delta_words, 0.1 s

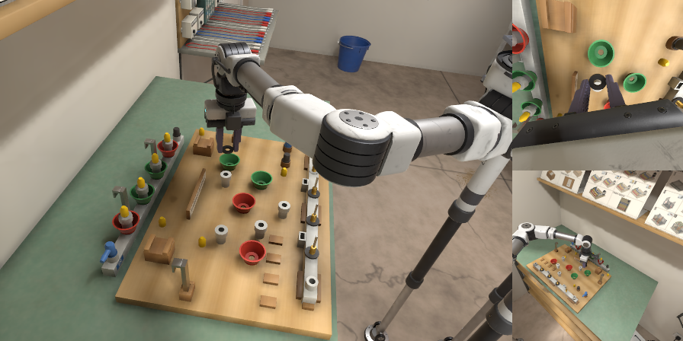R -22 538 729, -1 100 0, 97 1 25, 28. Base. Camera 652, 6 64 77, 100 -9 0

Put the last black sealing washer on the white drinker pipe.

R right 52 up 7 away 1 tipaway 0 close 11
